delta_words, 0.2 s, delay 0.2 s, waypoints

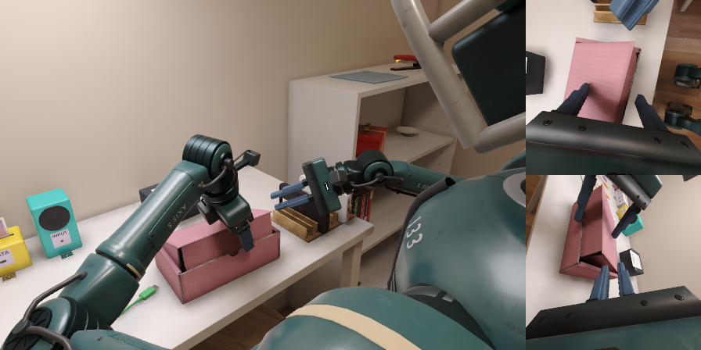R 26 361 657, -93 36 2, -33 -89 30, 15. L -63 385 585, 12 90 41, 58 27 -77, 82. Base. Camera 485, -1 42 91, 100 2 0

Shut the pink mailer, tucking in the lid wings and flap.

R left 8 up 30 away 15 tipnear 12 cw 4 tipright 12 L right 4 down 24 near 5 tipaway 1 tipleft 1 close 1 B500500500
